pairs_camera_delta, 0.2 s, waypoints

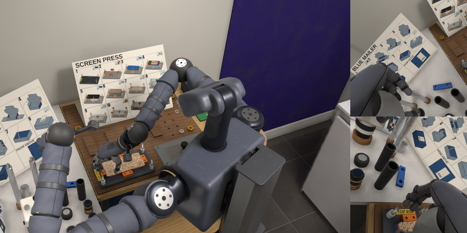R -252 200 1537, -9 76 65, -99 -13 1, 40, tips 15 19 124, 24 74 126, 6 74 126, -10 40 66, -22 39 59. L -359 125 1278, -7 73 68, 54 60 -59, 14, tips 15 -27 124, 15 -67 125, 6 -43 74, -10 -40 66, -21 -39 60. Base. Camera 1311, 7 -73 -68

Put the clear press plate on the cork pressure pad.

R: position x=+42 y=-25 z=+13 rotation rx=+1.4 ry=-9.7 rz=-9.8 grip=-1 thumb thumb_x=+0 thumb_y=+0 thumb_z=+0 index index_x=-1 index_y=+1 index_z=+0 ring ring_x=+0 ring_y=+0 ring_z=+0 little little_x=+0 little_y=+0 little_z=+0 | L: position x=+1 y=-1 z=+0 rotation rx=-0.1 ry=+0.0 rz=+0.0 thumb thumb_x=+0 thumb_y=+0 thumb_z=+0 index index_x=+0 index_y=+0 index_z=+0 middle middle_x=+0 middle_y=+0 middle_z=+0 little little_x=+1 little_y=+0 little_z=+0 | base forward=+0 left=+0 turn_left=+0.0
